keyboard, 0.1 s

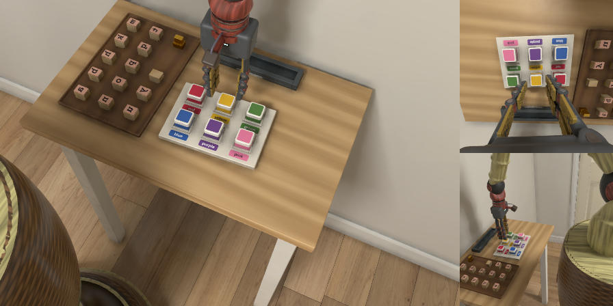R 23 762 590, 0 100 0, -94 0 34, 44. Base. Camera 849, 3 87 50, 100 -4 0

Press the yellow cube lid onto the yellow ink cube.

> a4 r14 s12
